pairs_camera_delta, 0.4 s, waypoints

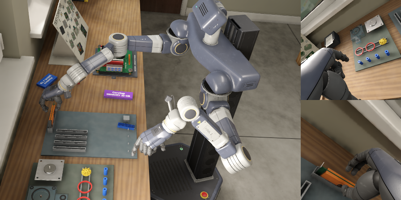R -452 41 1698, -13 74 66, -99 -7 -12, 29, tips 15 25 124, 24 69 125, 6 69 125, -10 40 66, -22 39 60. L -7 188 1368, -11 75 65, 94 -13 31, 72, tips 15 13 123, 15 -106 123, 6 -43 74, -10 -40 66, -21 -39 59. Base. Camera 1293, 11 -74 -66

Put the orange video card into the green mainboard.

R: position x=-4 y=+22 z=+18 rotation rx=-0.3 ry=-0.2 rz=+0.2 grip=+1 thumb thumb_x=+0 thumb_y=+0 thumb_z=+0 index index_x=+0 index_y=+0 index_z=+0 middle middle_x=+0 middle_y=+0 middle_z=+0 ring ring_x=+0 ring_y=+0 ring_z=-1 little little_x=+0 little_y=+0 little_z=+0 | L: position x=+0 y=+0 z=+0 rotation rx=-0.1 ry=+0.0 rz=+0.0 grip=+1 thumb thumb_x=+0 thumb_y=+0 thumb_z=+0 index index_x=+0 index_y=-1 index_z=+0 middle middle_x=+0 middle_y=+0 middle_z=+0 ring ring_x=+0 ring_y=+0 ring_z=+0 little little_x=+1 little_y=+0 little_z=-1 | base forward=+0 left=+0 turn_left=+0.0
